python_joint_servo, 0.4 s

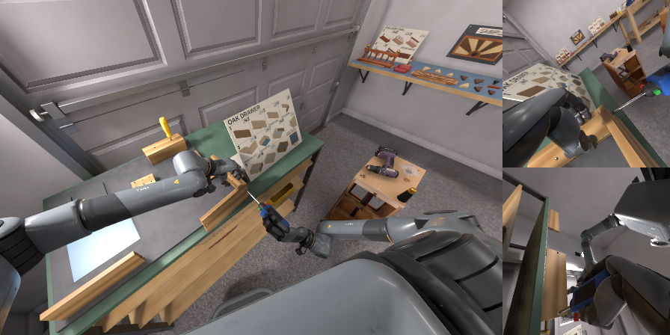R joints 6 63 -67 85 -145 -81 128, 355 -183 38, 93 36 8, -33 72 61, 36, tips 8 20 122, 25 69 124, 6 77 125, -15 69 122. L joints 61 41 -79 104 55 -33 19, 529 -90 98, 6 -15 -99, -41 90 -16, 30, tips 17 -24 123, 26 -71 125, 6 -69 124, -15 -70 121. Torso joints 722. Base. Camera 115 -26 635, 63 -22 -75, -33 -94 0
right.servo_j([0.103, 1.103, -1.175, 1.479, -2.535, -1.419, 2.239])
right.gripper.move(0.036)
right.move_thumb(0.008, 0.020, 0.122)
right.move_index(0.025, 0.069, 0.124)
right.move_middle(0.006, 0.077, 0.125)
right.move_ring(-0.015, 0.069, 0.122)
left.servo_j([1.069, 0.712, -1.386, 1.813, 0.951, -0.576, 0.338])
left.gripper.move(0.030)
left.move_thumb(0.017, -0.024, 0.123)
left.move_index(0.026, -0.071, 0.125)
left.move_middle(0.006, -0.069, 0.124)
left.move_ring(-0.015, -0.070, 0.121)
torso.move(0.722)
base.move(0.000, 0.000, 0.000)

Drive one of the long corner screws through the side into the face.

right.servo_j([0.124, 1.088, -1.165, 1.467, -2.521, -1.407, 2.262])
right.gripper.move(0.021)
right.move_thumb(0.022, 0.065, 0.104)
right.move_index(0.024, 0.043, 0.115)
right.move_middle(0.006, 0.058, 0.119)
right.move_ring(-0.014, 0.066, 0.121)
left.servo_j([1.076, 0.679, -1.429, 1.758, 1.006, -0.591, 0.295])
left.gripper.move(0.028)
left.move_index(0.025, -0.056, 0.121)
left.move_middle(0.006, -0.081, 0.128)
left.move_ring(-0.014, -0.069, 0.121)
torso.move(0.720)
